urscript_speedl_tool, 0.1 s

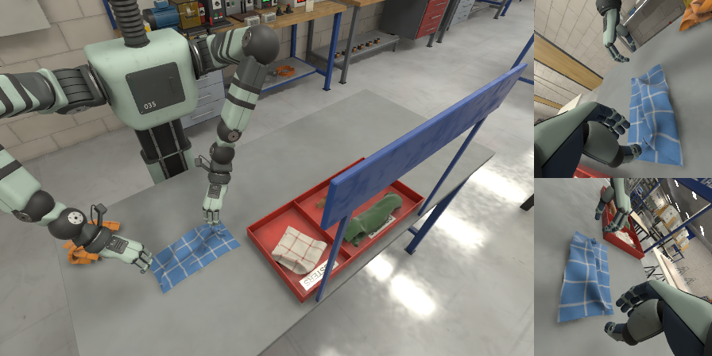R -350 673 343, -1 100 -1, 99 1 -13, 27, tips 13 20 104, 18 59 105, 4 59 105, -11 60 102. L -170 678 496, -1 100 0, 24 0 97, 28, tips 13 -19 104, 18 -60 105, 3 -59 105, -10 -59 102. Base. Camera 770, -1 72 69, 100 1 0

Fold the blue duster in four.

speedl(in_tool([0.031, -0.010, 0.015, 0.00, 0.00, 0.50]), a=5) # right
rq_move(169) # right
set_thumb([0.000, 0.000, 0.000]) # right
set_index([0.000, 0.000, 0.000]) # right
set_middle([0.000, 0.000, 0.000]) # right
set_ring([0.000, 0.000, 0.000]) # right
speedl(in_tool([0.018, 0.015, 0.009, 0.00, 0.00, -0.58]), a=5) # left
rq_move(168) # left
set_thumb([0.000, 0.000, 0.000]) # left
set_index([0.000, 0.000, 0.000]) # left
set_middle([0.000, 0.000, 0.000]) # left
set_ring([0.000, 0.000, 0.000]) # left
set_base([0.000, 0.000, 0.00])
